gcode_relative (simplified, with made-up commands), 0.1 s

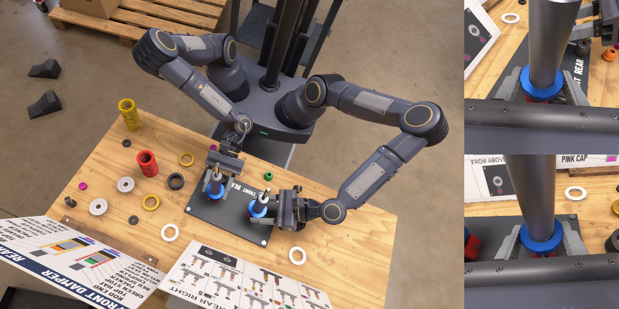R 516 -1 65, 89 6 -46, 7 -100 0, 56. L 514 135 65, 22 -86 -45, -97 -25 1, 57. Base. Camera 799 99 916, -45 -11 -89, -39 92 8

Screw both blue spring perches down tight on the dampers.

T1 G91 G1 X0.6 Y-0.1 Z0.2 A0.0 B0.0 C-3.0 S48.3
T2 G91 G1 X0.0 Y-0.2 Z0.1 A-0.2 B-0.3 C-3.0 S48.4
